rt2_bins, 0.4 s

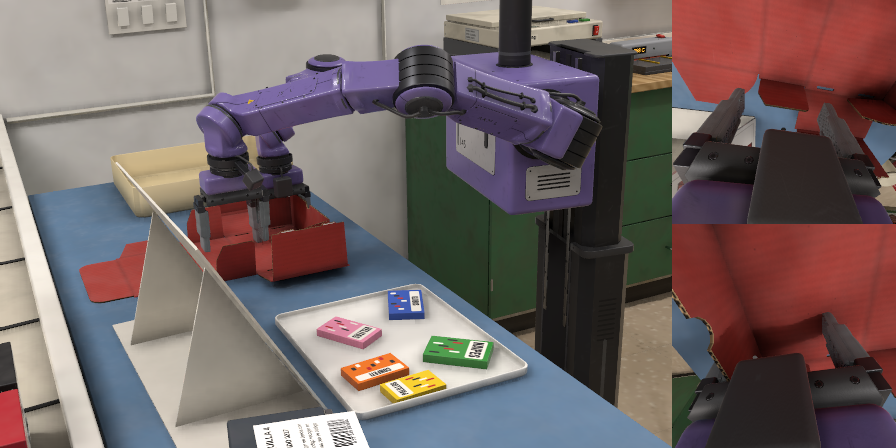R 509 -55 896, -2 6 -100, 99 16 -1, 91. L 619 123 960, 1 -5 -100, -99 -16 0, 94. Base. Camera 749 1532 1481, -20 -92 -34, -97 23 -5

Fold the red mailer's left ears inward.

0 128 128 128 128 128 128 22 115 124 111 128 128 128 1 128 128 128
